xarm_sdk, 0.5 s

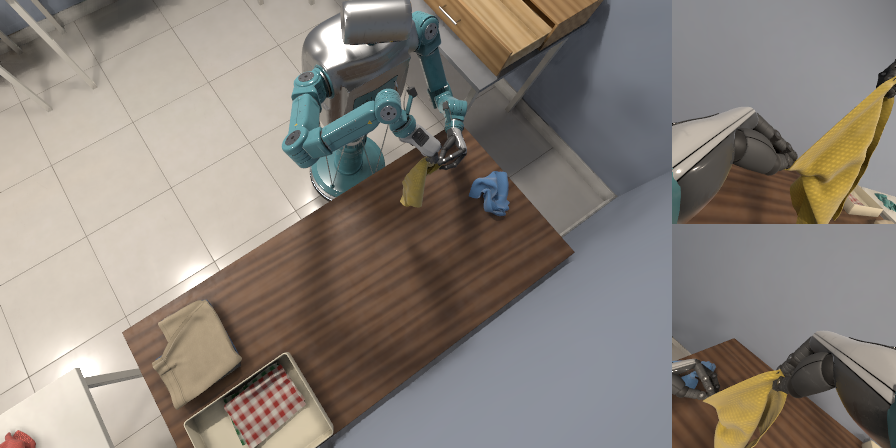R 517 -108 530, 12 29 -95, 97 18 17, 0, tips 14 43 124, 22 50 126, 6 49 126. L 516 -2 357, 21 -96 -20, -97 -17 -20, 0, tips 12 -42 124, 21 -45 124, 3 -52 126. Base. Camera 783 -613 1487, -24 16 -96, 55 83 0
right.set_servo_cartesian([517.1, -108.3, 530.2, 169.7, -14.9, 103.4])
right.set_gripper_position(0)
right.move_thumb(13.8, 42.8, 124.4)
right.move_index(21.5, 49.8, 125.5)
right.move_middle(5.5, 49.3, 126.3)
left.set_servo_cartesian([516.0, -2.2, 356.7, -134.8, -73.7, -124.2])
left.set_gripper_position(0)
left.move_thumb(11.6, -41.9, 124.2)
left.move_index(21.0, -44.8, 123.7)
left.move_middle(3.4, -51.8, 126.3)
base.move(0.0, 0.0, 0.0)

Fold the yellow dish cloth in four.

right.set_servo_cartesian([517.1, -107.8, 533.4, 169.8, -11.6, 102.8])
right.move_thumb(19.2, 74.8, 107.7)
right.move_index(18.3, 26.7, 113.8)
right.move_middle(5.0, 37.0, 119.1)
left.set_servo_cartesian([512.4, -27.8, 344.6, -93.5, -81.8, -166.0])
left.move_thumb(19.6, -74.4, 107.4)
left.move_index(18.2, -26.9, 113.8)
left.move_middle(4.9, -39.4, 119.3)
base.move(-0.1, -0.2, 0.0)
